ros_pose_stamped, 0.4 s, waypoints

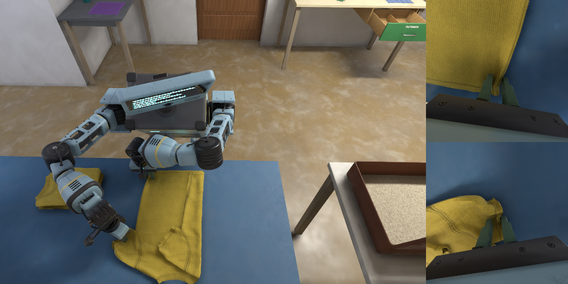R 614 -148 13, 2 6 -100, -45 -89 -6, 20. L 334 -91 14, 0 5 -100, -2 -100 -5, 20. Base. Camera 963 212 1000, -65 -1 -76, -2 100 0
right_pose: {position: {x: 0.6143, y: -0.1475, z: 0.0134}, orientation: {x: -0.972, y: 0.234, z: -0.002, w: 0.029}}
right_gripper: {position: 0.0200}
left_pose: {position: {x: 0.3335, y: -0.0914, z: 0.0136}, orientation: {x: -1.000, y: 0.012, z: 0.000, w: 0.024}}
left_gripper: {position: 0.0197}
base: {forward: 0.0000, left: 0.0000, turn_left: 0.000}

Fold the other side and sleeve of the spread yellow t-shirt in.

right_pose: {position: {x: 0.6159, y: -0.1447, z: 0.0115}, orientation: {x: -0.972, y: 0.234, z: -0.002, w: 0.029}}
right_gripper: {position: 0.0139}
left_pose: {position: {x: 0.3336, y: -0.0875, z: 0.0118}, orientation: {x: -1.000, y: 0.012, z: 0.001, w: 0.025}}
left_gripper: {position: 0.0136}
base: {forward: 0.0001, left: 0.0000, turn_left: 0.000}
